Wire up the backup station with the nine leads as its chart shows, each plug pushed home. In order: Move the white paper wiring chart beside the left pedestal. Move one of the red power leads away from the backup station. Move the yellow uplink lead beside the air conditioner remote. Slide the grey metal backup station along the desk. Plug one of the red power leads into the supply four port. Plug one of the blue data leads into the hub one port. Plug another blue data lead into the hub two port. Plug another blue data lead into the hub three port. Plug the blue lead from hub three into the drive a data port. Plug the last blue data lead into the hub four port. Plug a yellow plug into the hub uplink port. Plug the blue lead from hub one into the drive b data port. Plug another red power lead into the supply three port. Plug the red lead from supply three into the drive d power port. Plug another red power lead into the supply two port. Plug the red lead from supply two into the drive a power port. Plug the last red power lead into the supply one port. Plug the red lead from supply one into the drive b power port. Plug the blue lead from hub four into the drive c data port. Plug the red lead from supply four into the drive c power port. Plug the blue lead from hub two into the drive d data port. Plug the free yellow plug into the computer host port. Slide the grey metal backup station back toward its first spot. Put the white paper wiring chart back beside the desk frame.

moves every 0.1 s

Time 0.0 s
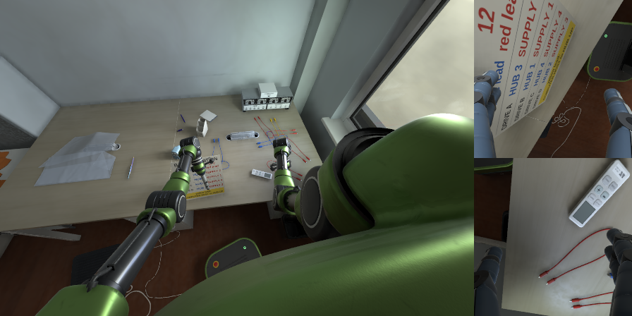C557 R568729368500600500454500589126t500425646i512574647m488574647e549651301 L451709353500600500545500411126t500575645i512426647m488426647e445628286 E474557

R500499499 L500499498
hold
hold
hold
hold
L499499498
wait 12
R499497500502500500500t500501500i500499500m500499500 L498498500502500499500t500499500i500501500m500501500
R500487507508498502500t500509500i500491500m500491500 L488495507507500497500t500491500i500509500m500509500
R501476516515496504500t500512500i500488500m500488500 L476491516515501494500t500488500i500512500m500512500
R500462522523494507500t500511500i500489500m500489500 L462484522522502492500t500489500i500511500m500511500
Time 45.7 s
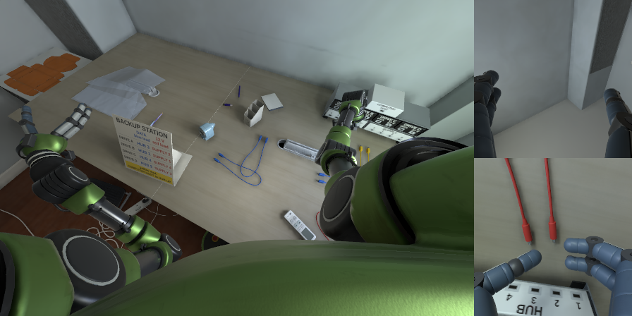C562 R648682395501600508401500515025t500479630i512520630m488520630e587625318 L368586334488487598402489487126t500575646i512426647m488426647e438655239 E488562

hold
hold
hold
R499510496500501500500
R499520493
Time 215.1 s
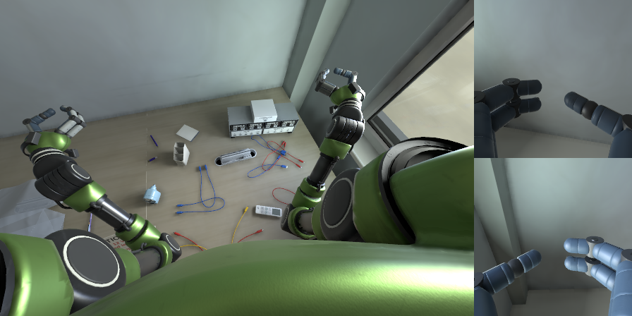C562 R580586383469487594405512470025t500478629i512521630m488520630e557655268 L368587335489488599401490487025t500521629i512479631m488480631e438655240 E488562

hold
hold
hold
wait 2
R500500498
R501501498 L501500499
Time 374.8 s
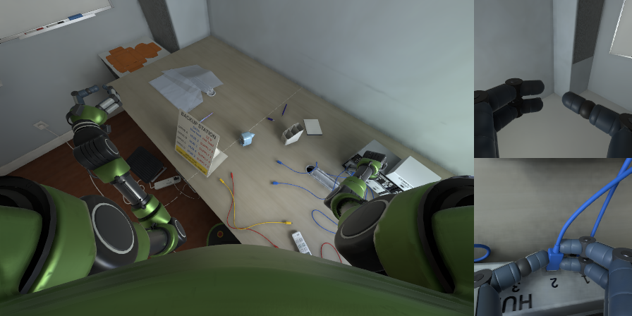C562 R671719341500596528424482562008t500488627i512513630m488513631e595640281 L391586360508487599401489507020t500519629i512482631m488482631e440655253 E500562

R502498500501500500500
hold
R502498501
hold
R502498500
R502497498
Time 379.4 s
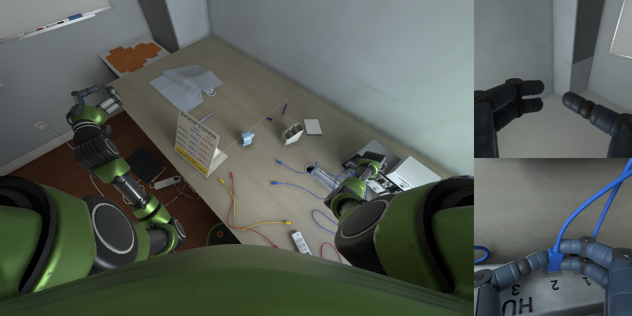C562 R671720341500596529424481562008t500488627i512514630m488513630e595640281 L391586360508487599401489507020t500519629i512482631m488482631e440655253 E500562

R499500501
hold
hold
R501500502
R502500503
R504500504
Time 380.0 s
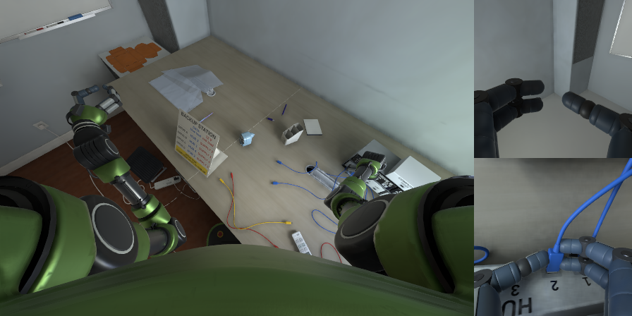C562 R671720341500596529424481562008t500488627i512514630m488513630e595640281 L391586360508487599401489507020t500519629i512482631m488482631e440655254 E500562

R505500505
R507500506
R508499506
R507499506
hold
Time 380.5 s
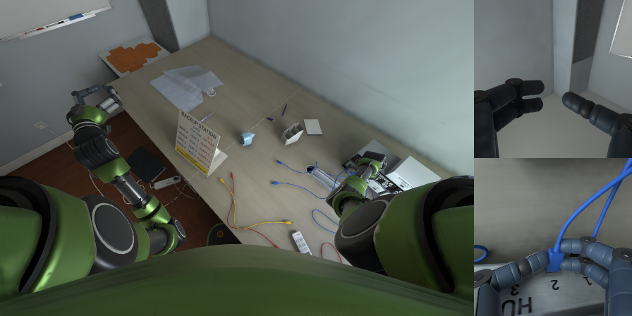C562 R672720342500596529424481562008t500489626i512514631m488513630e597639283 L392586361508487599401489507020t500519629i512482631m488482631e441655254 E500562

hold
hold
hold
R502499503
R500499501
R498500500
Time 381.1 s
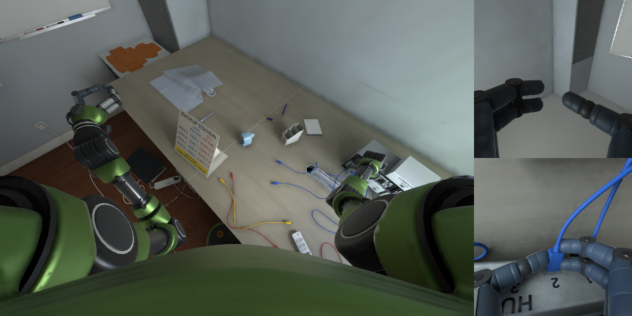C562 R672720342500596529424481562008t500489626i512514631m488513630e597639282 L391586361508487599401489507020t500519629i512482631m488482631e441655254 E500562

R496500499
R496500498
hold
hold
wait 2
R499498499500500500500
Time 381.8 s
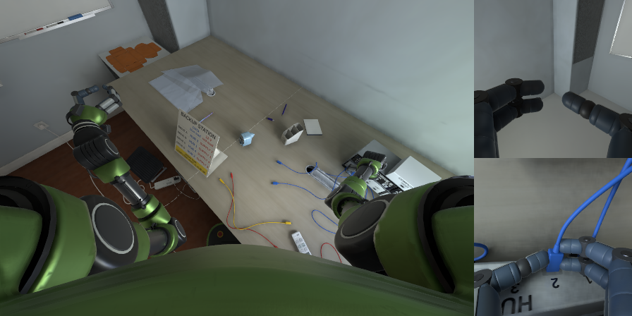C562 R671720341500596529424481562008t500488627i512514631m488513630e595640281 L391586360508487599401489507020t500519629i512482631m488482631e440655253 E500562

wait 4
R499499499
hold
hold
Rm500488494
Rt500507496i500492495m500493496
Rt500498501i500500499m500500499
Rt500493503i500505500m500505501
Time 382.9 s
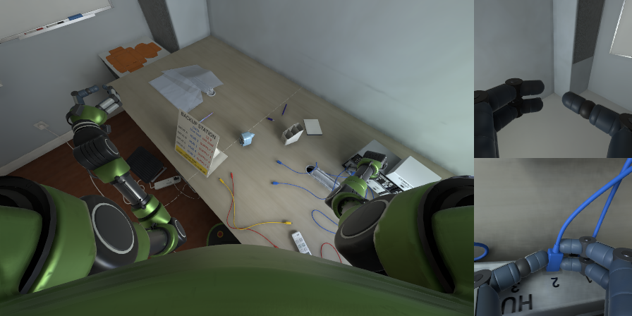C562 R671720341500596529424481562011t500487627i512514631m488514630e595640281 L391586360508487599401489507020t500519629i512482631m488482631e440655253 E500562

Rt500492503i500505500
Rt500493502i500505500m500505500
Rt500497501i500502500m500503500
hold
R498498499t500501500
R494496496
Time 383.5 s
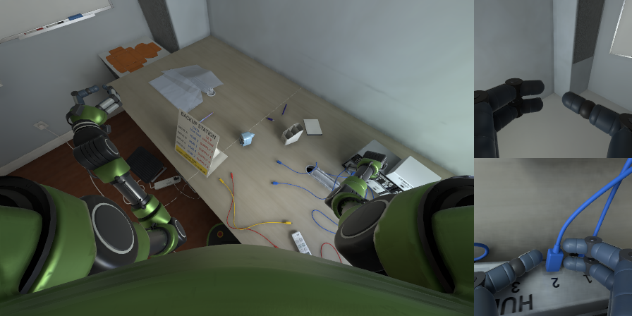C562 R671720341500596529424481562022t500480630i512519631m488519630e595640281 L391586360508487599401489507020t500519629i512482631m488482631e440655253 E500562

R488493493
R484484490m500499500
R483473489
R485459489
R487447491
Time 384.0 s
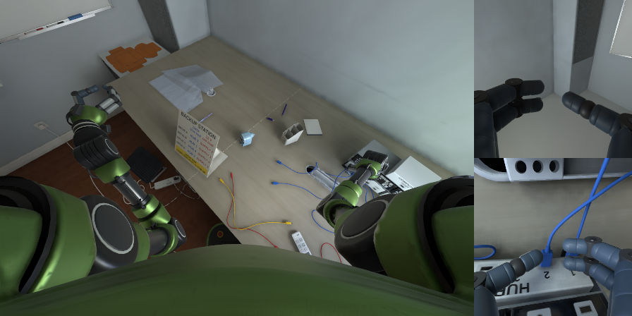C562 R666711338501596529424481562021t500480630i512519631m488518630e588646275 L391586360508487599401489507020t500519629i512482631m488482631e440655253 E500562

R489437496501500500500
R490432501503499500500
R486430508507499500500
R481430513511498500500
R474431517516496499500
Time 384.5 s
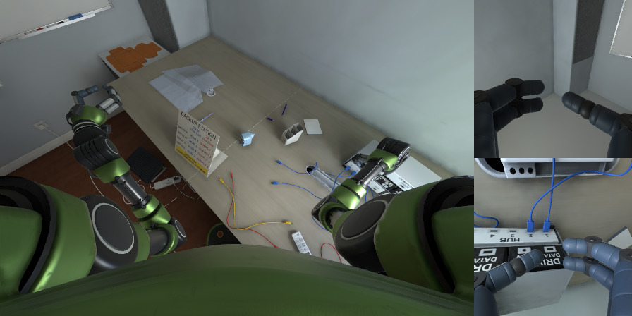C562 R660681339501593537423477560021t500480630i512519631m488518630e584647273 L391586360508487599401489507020t500519629i512482631m488482631e440655253 E500562

R469433517520494498500
R464435516524491495500
R462435514526489492500
R461435512529487488500
R461435511531487485500
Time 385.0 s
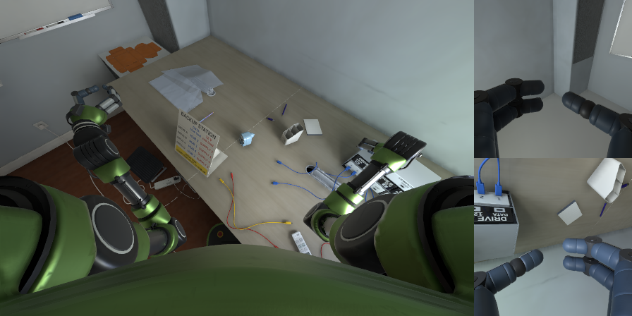C562 R646654346502577564415467542021t500480630i512519631m488518630e576651266 L391586360508487599401489507020t500519629i512482631m488482631e440655253 E500562

R462434511533487482500
R464432513534488481500
R466431514533489480500
R467431516532490480500
R467432517531491481500
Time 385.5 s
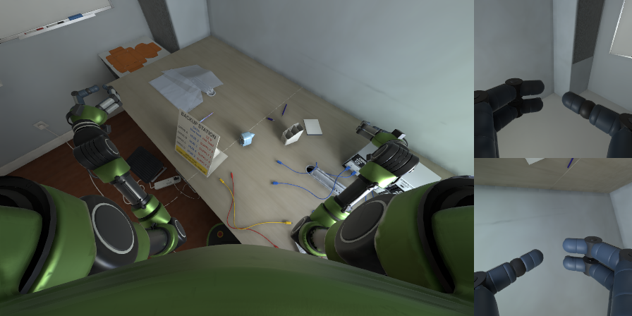C562 R628620354503533595402484509021t500480630i512519631m488518630e564655255 L391586360508487599401489507020t500519629i512482631m488482631e440655253 E500562

R466434518529491483500
R466438518526491485500
R467443517523491487500
R470451515520492489500
R475461512516494492500
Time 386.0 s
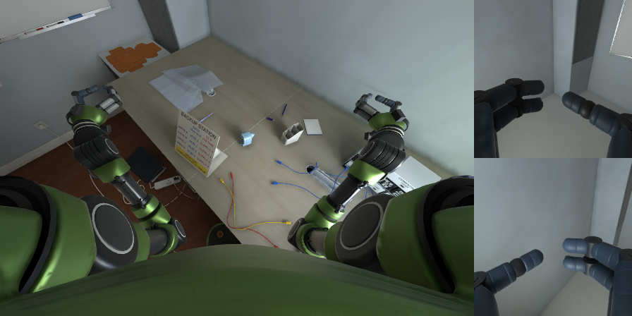C562 R614595361494498600400504494021t500480630i512519631m488518630e562655254 L391586360508487599401489507020t500519629i512482631m488482631e440655253 E500562

R484476507510496495500
hold
hold
hold
hold
hold
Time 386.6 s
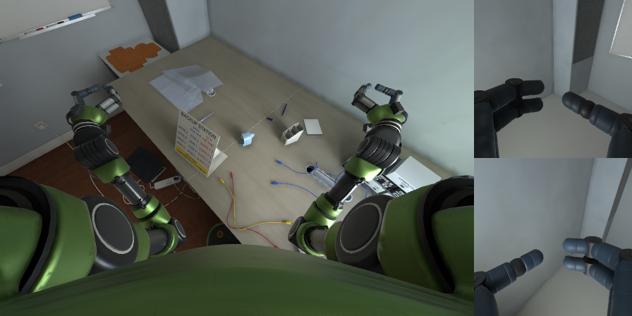C562 R609586364489487599401511490021t500480630i512519631m488518630e562655256 L391586360508487599401489507020t500519629i512482631m488482631e440655253 E500562

hold
R500500499
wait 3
B499500497
B498501490
B496502479
B493503469
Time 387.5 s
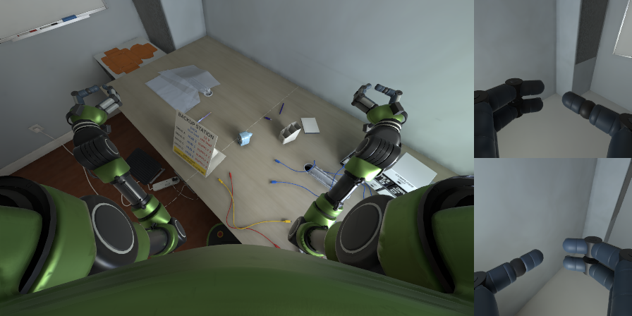C562 R609587364489487599401511490021t500480630i512519631m488518630e562655255 L391586360508487599401489507020t500519629i512482631m488482631e440655253 E500562

B491504459
B489505450
B487506442
B486507436
B485507430
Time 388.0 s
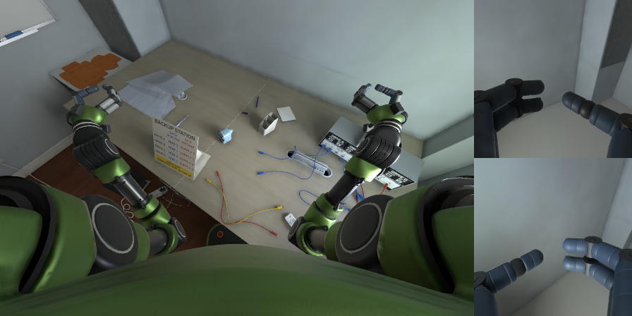C562 R609587363489487599401511490021t500480630i512519631m488518630e562655255 L391586360508487599401489507020t500519629i512482631m488482631e440655253 E500562

B485507426
B484508423
B483509421
B483508421
B484508423
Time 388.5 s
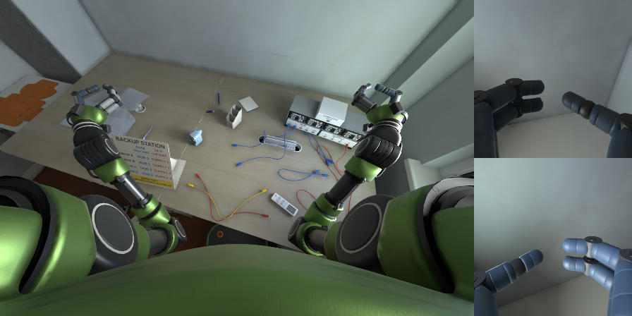C562 R609587364489487599401511490021t500480630i512519631m488518630e562655252 L391586360508487599401489507020t500519629i512482631m488482631e441655254 E500562

B484508426
B485507430
B486506436
B488506443
B490505450
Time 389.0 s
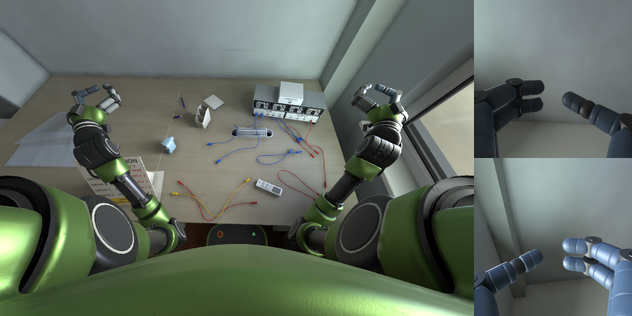C562 R609587364489487599401511490021t500480630i512519631m488518630e562655256 L391586360508487599401489507020t500519629i512482631m488482631e440655254 E500562

B491504459
B493503469
B495502479
B498501489
B500501494
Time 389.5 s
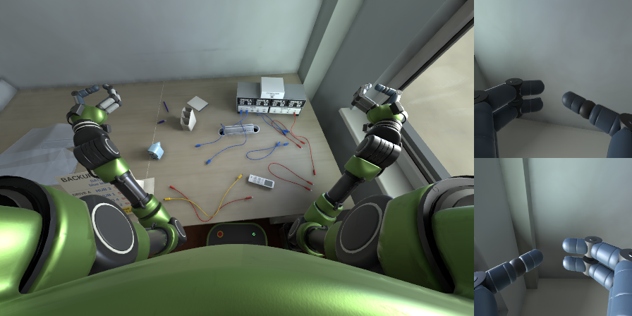C562 R609587364489487599401511490021t500480630i512519631m488518630e562655256 L391586361508487599401489507020t500519629i512482631m488482631e440655254 E500562

B501501490
B503501480
B504502469
B505503459
B506504450
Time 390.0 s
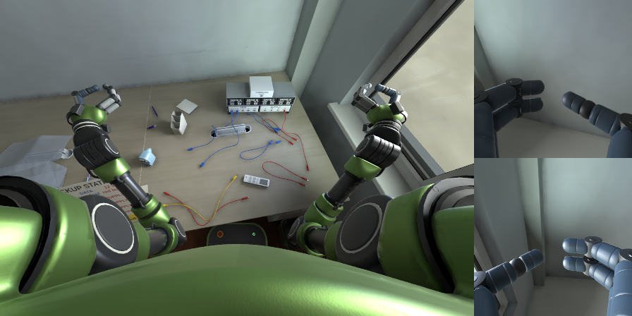C562 R609587364489487599401511490021t500480630i512519631m488518630e562655255 L391586360508487599401489507020t500519629i512482631m488482631e440655253 E500562

B507505442
B507505436
B508505430
B509505426
B510505423
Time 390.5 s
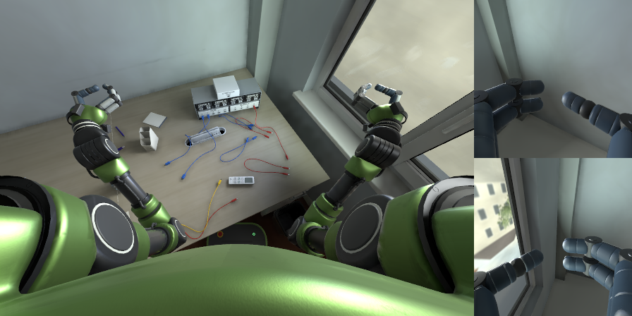C562 R609587364489487599401511490021t500480630i512519631m488518630e563655254 L391586360508487599401489507020t500519629i512482631m488482631e441655255 E500562

L498500496501500500500 B512505421
B513505420
B511504424
B508505428
B506505432
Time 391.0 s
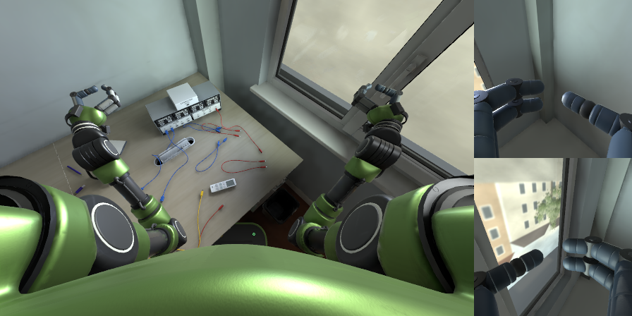C562 R609586363489487598401511490021t500480630i512519631m488518630e563655256 L391586360508486599401489507020t500519629i512482631m488482631e442655253 E500562

L505499503 B506505437
B506504443
R500499498 B505504451
B504503461
B503503471
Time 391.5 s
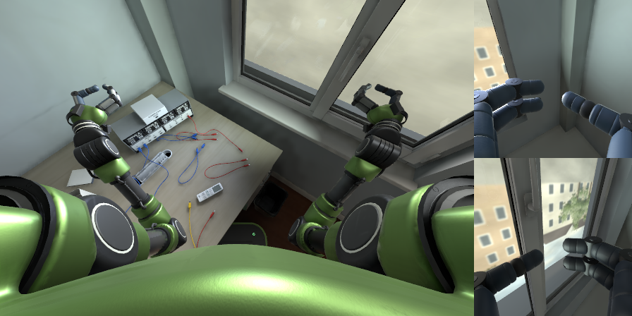C562 R609587363489487599401511490021t500480630i512519631m488518630e562655255 L391586360508487599401489507020t500519629i512482631m488482631e440655253 E500562

B502502481
B500501491
hold
hold
hold
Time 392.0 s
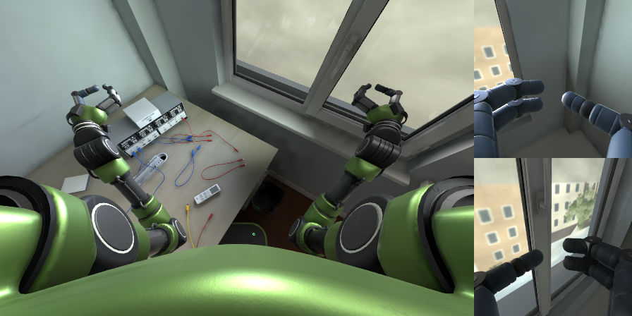C562 R609587364489487599401511490021t500480630i512519631m488518630e562655255 L391586360508487599401489507020t500519629i512482631m488482631e441655253 E500562

hold
hold
L504512504495500499500t500503500i500498500m500498500
L508526509489501498500
L513541514483501497500i500498500
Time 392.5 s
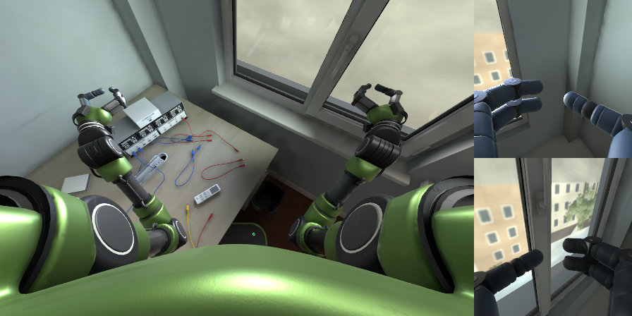C562 R609587364489487599401511490021t500480630i512519631m488518630e562655255 L393592363509495599401491508024t500521629i512481631m488480631e441655253 E500562

L516549516479501496500
L520556516476502496500
L522559516474502497500
L523562514472502498500
L524563513472502500500
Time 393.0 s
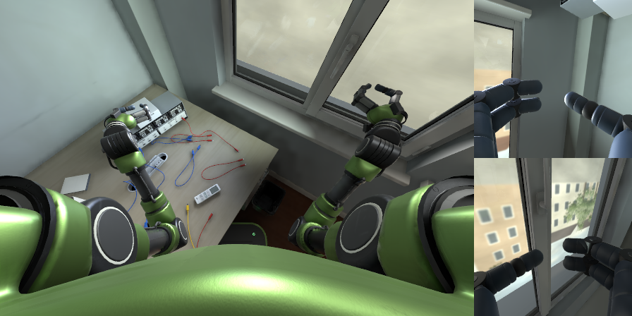C562 R609587364489487599401511490021t500480630i512519631m488518630e562655255 L402620370511532594401500512025t500522629i512480631m488480631e442655254 E500562

L524563511471502501500
L525564511471502502500
L526563511471503504500
L526563512471503506500
L526563513471503508500
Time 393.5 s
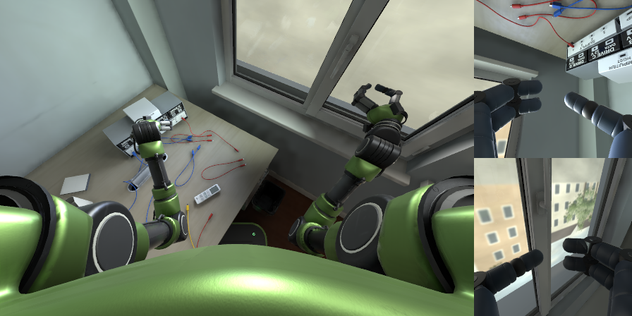C562 R609587364489487599401511490021t500480630i512519631m488518630e562655255 L414650376512570570401501515025t500522629i512480631m488480631e442654260 E500562

L525562514471504510500
L524559514472505513500
L523555514475506514500
L520549513478506514500
L515540510483506513500
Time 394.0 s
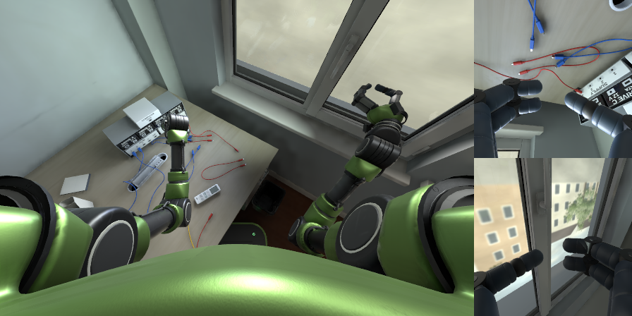C562 R609587363489487599401511490021t500480630i512519631m488518630e562655255 L423674381501592539403491524025t500522629i512480631m488480631e444651273 E500562

L509524505489504509500
L504510501
hold
hold
hold
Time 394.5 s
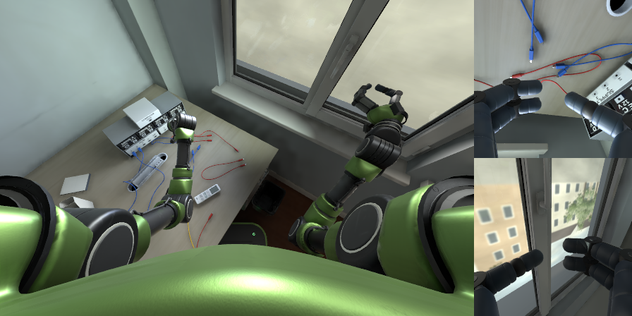C562 R609587363489487599401511490021t500480630i512519631m488518630e562655255 L425681382494595530405486528025t500522629i512480631m488480631e446650277 E500562

B500500499
B503498491
B506495479
B507494475
B505496483
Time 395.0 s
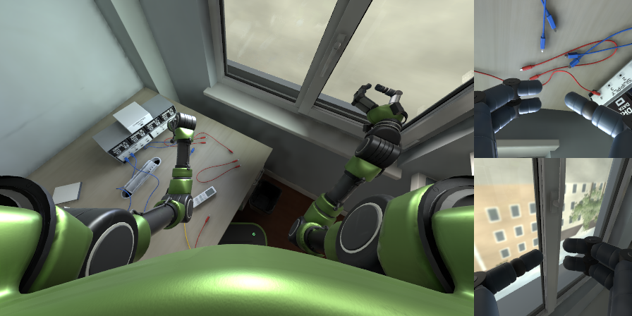C562 R609586364489487599401511490021t500480630i512519631m488518630e563655255 L425681383495595530405486528025t500522629i512480631m488480631e446650277 E500562

hold
hold
hold
hold
hold
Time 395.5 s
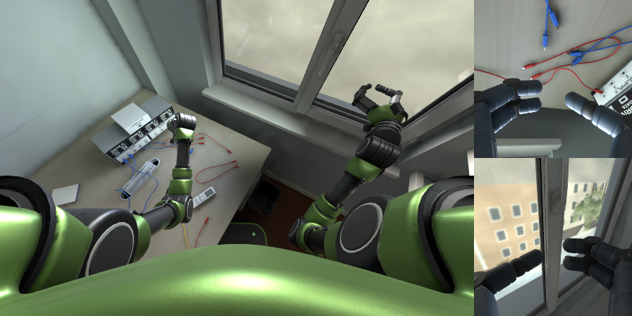C562 R609586363489487599401511490021t500480630i512519631m488518630e563655255 L426681382495595530405486528025t500522629i512480631m488480631e446650277 E500562

hold
hold
hold
hold
hold
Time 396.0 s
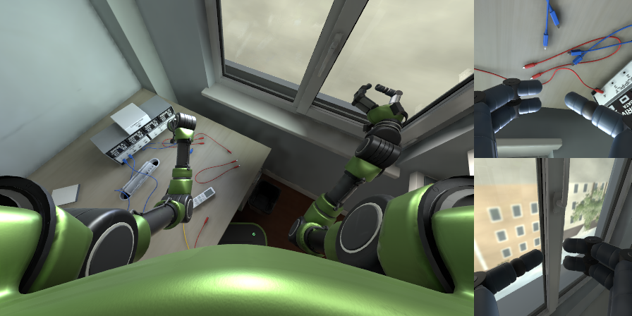C562 R609587363489487599401511490021t500480630i512519631m488518630e562655255 L425681382495595530405486528025t500522629i512480631m488480631e445650276 E500562

hold
L502507496494497502500
L505515493488494503500
L507522493483494499500
L508527495481496494500
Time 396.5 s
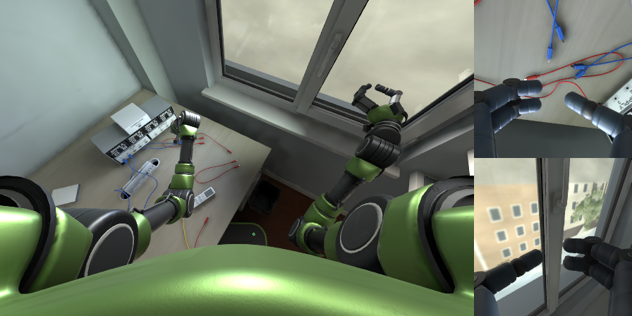C562 R609587363489487599401511490021t500480630i512519631m488518630e562655255 L427687380493599515404489524025t500522629i512480631m488480631e446649281 E500562

L505532503483500488500
L502536510486503486500
L496541513488505490500
L493542510489505498500
L492537504489504507500
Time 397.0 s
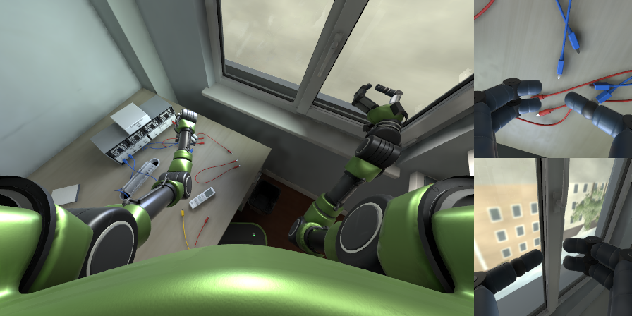C562 R609587363489487599401511490021t500480630i512519631m488518630e562655255 L427703384506600494405508529025t500522629i512480631m488480631e444641295 E500562

L493529499490504511500
L496516497494503509500
L498507497
L499501498500500502500
hold
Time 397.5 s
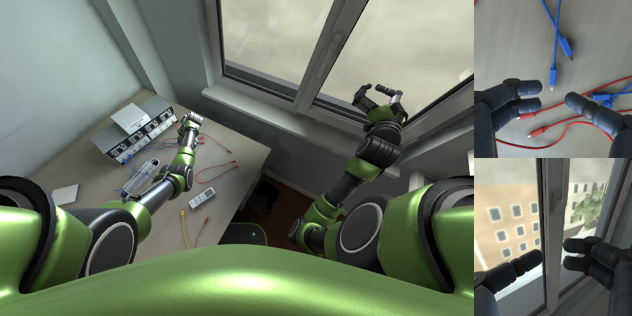C562 R609587363489487599401511490021t500480630i512519631m488518630e562655255 L425711383495599485405500532025t500522629i512480631m488480631e445637301 E500562

L500499499
L500501499
L501510500
L501520500500501500500
L501525500
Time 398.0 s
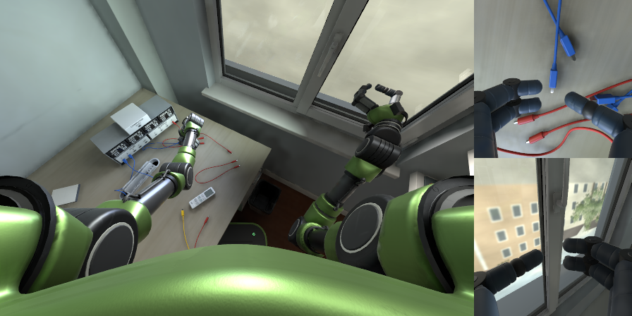C562 R609587363489487599401511490021t500480630i512519631m488518630e562655255 L425714383495599485405500532025t500522629i512480631m488480631e445636302 E500562

L500525499
L500522499
L500518499501500500500
L500513499
L500509498
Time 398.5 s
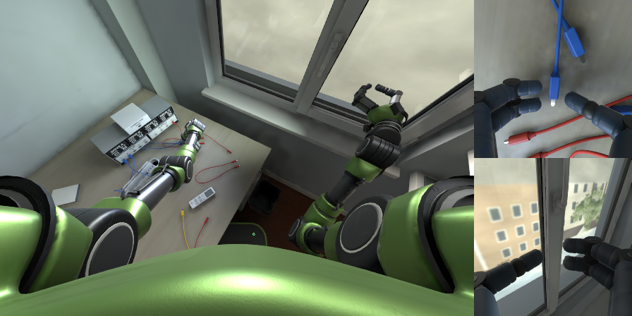C562 R609587363489487599401511490021t500480630i512519631m488518630e562655255 L426724383495599485405500532025t500522629i512480631m488480631e445632307 E500562

L500505498
hold
hold
hold
Lt500496500i500505500m500505500
Lt500495500
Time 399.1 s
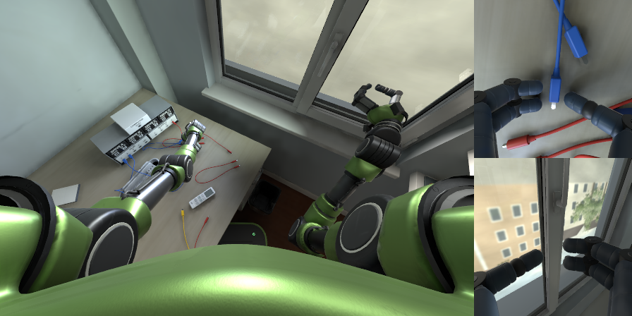C562 R609587363489487599401511490021t500480630i512519631m488518630e562655255 L426726383495599485405500532021t500520629i512482631m488482631e445632308 E500562

Li500505500m500505500
Lt500495500i500505499m500505499
Lt500495501i500505500m500505500
Lt500495500i500505500m500505500
Lt500495500i500505500m500505500
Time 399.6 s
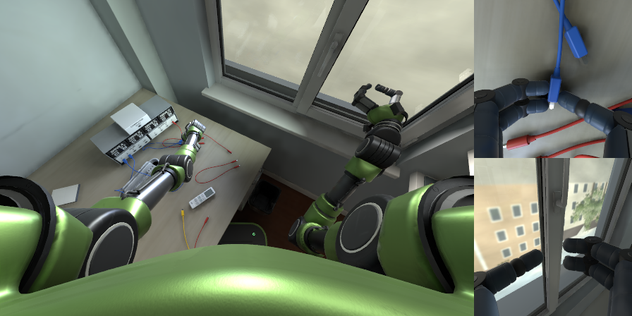C562 R609587363489487599401511490021t500480630i512519631m488518630e562655255 L426726383495599485405500532007t500513630i512488631m488489631e445632308 E500562

Lt500500499i500500499m500505500
Lt500499499i500501499m500501499
Lt500496497i500503498m500501498
Lt500493497i500505498m500502498
Lt500493497i500506498m500504498
